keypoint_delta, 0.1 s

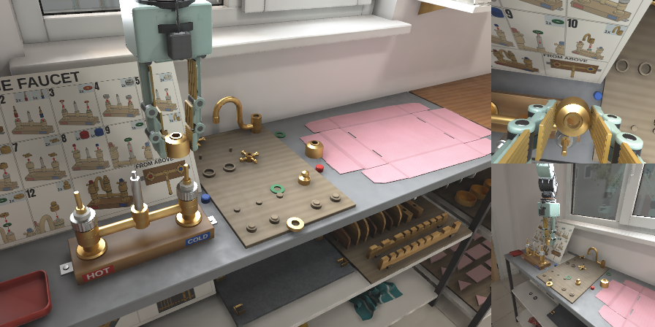R -112 347 583, 1 100 1, 88 -1 48, 47. Camera 1303, 3 56 83, 100 -5 0

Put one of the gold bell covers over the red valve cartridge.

R465476463502499501494501496
